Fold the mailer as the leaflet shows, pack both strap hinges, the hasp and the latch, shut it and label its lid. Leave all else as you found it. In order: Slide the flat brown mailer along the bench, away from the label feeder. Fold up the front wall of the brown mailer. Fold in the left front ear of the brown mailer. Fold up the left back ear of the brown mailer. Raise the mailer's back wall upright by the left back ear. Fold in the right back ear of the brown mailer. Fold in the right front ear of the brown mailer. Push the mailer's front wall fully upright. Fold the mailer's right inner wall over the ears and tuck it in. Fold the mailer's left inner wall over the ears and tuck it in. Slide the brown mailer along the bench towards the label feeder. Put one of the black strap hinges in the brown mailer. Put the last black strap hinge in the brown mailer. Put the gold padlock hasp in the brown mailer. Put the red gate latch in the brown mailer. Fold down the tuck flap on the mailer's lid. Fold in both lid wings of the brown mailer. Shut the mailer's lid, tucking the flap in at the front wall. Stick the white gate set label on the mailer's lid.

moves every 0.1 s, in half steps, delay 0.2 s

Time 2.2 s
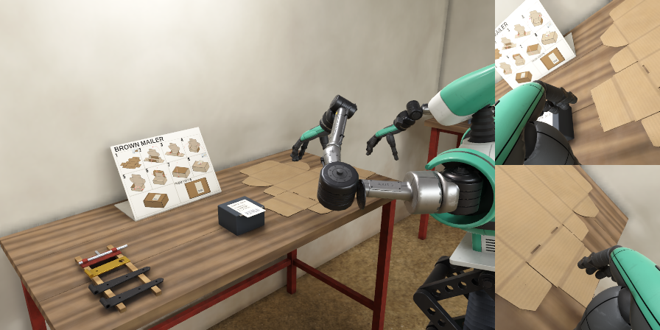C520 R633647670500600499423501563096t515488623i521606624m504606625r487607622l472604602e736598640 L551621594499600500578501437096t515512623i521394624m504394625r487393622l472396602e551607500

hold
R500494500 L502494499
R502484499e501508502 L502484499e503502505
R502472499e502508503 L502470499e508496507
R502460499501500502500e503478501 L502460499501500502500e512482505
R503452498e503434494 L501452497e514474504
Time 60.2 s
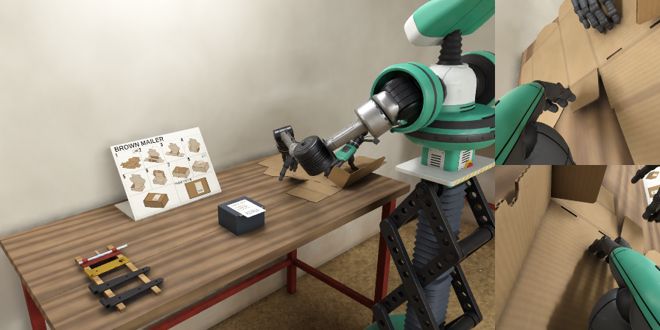C520 R600679695497600500419497442096t514463605i521630607m504631608r487631604l469625583e691603681 L535661665478597508451496413096t515515622i521391622m504390623r487390620l472393600e544607559

L494550497509498500500
L505548509510498497500
L513534520510498494500
L515512523514500492500
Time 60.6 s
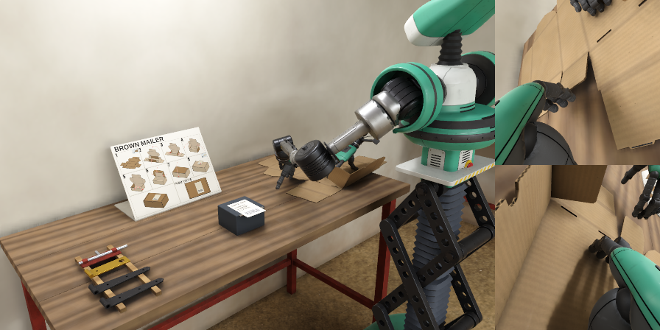C520 R600679695497600500419497442096t514463605i521630607m504631608r487631604l469625583e691603681 L532668661476596513454500411096t515515621i521391622m504390623r487390620l472392600e545609553

L514494522519502489500
L515482523516502489500
L518478529510504490500i501499500
L523476537502508492500i501498500
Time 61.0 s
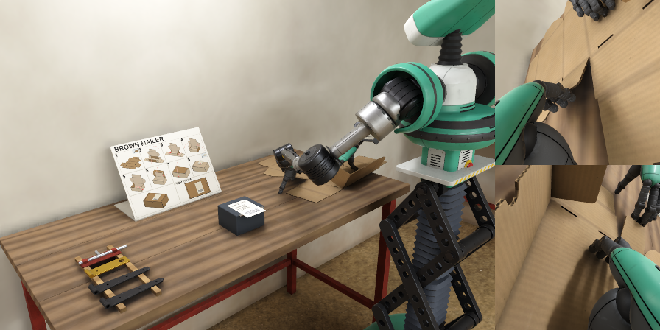C520 R600679695497600500419497442096t514463605i521630607m504631608r487631604l469625583e691603681 L535671664481595523455513412096t515515621i520392622m504391623r487390620l472392600e548612553

L524478539494510494500
Rt505510507 L516488528492508498500m501498500
L505500513
Li500501500m501499501
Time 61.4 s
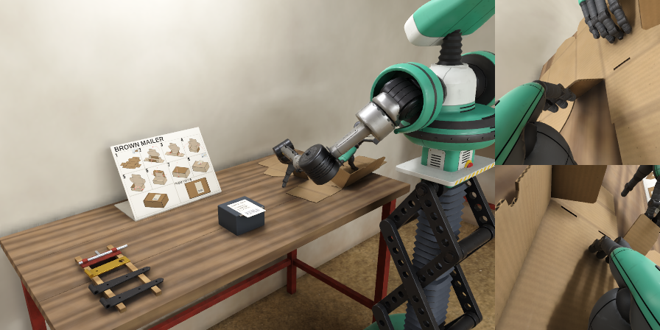C520 R600679695497600500419497442096t514463605i521630607m504631608r487631604l469625583e691603681 L540665671488595528452519415096t515515621i521390622m503391624r487390620l472392600e548612557

hold
L503506510495500498500t500497502i500504502m501503502r501503501l500505503
L518502531483508498500t500492503i500508503m501509501r501509501l500509505
Rm502473510 L533498555471514498500t500488503i500512503m500514501r500512501l500510506
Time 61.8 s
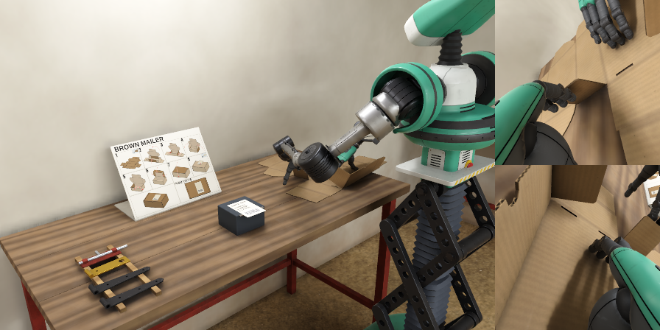C520 R600679695497600500419497442096t514463605i521630607m504631608r487631604l469625583e691603681 L540664672489596527450518415096t515515621i521392623m503389624r487390620l472392600e548612558

L538490568467516502500t500489501i500510501m500512500r500506500l500506503
L538492564468516509500i500505500m500505500r500506500
L540504560479514507500t500501500i500499500
L542522559489512501500t500494501i500503500m500502500l500501501
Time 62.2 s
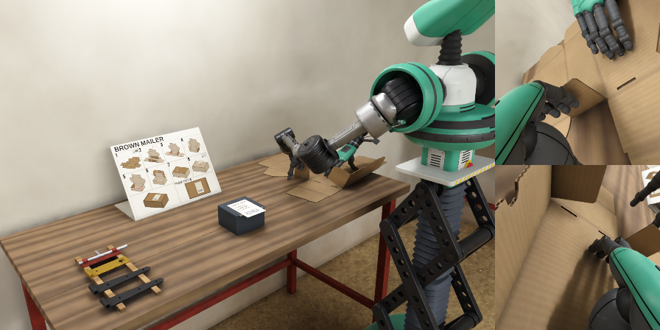C520 R600679695497600500419497442096t515463605i521630607m504631608r487631604l469625583e691603681 L546663680491599512444505418085t515504625i521403626m504404625r488401621l472402606e550609574

Rt504510507 L533540548t500498500i500500499m500501500l501503501
Rm501473510 L523548533l501502501
L511536515m500499500l501500500
Rm500473510 Li500498500
